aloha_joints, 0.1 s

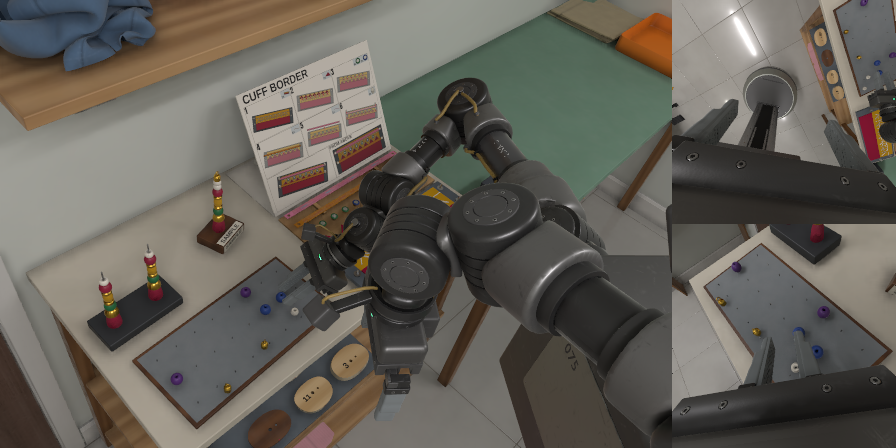R joints 39 86 -70 130 -18 -33 -88, 453 -414 94, 69 16 -71, 23 -97 0, 26. L joints 156 -7 -116 95 -41 61 -154, 382 -56 446, 0 0 -100, 0 -100 0, 110. Torso joints 753. Base. Camera 536 291 1060, -15 -67 -73, -99 9 12
[2.715, -0.130, -2.024, 1.664, -0.713, 1.060, -2.691, 1.00, 0.678, 1.507, -1.218, 2.271, -0.313, -0.578, -1.540, 0.23, 0.753, 0.000, 0.000, 0.000]

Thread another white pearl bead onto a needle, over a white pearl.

[2.714, -0.131, -2.026, 1.663, -0.713, 1.060, -2.693, 1.00, 0.577, 1.523, -1.284, 2.232, -0.114, -0.526, -1.692, 0.23, 0.753, 0.000, 0.000, 0.000]
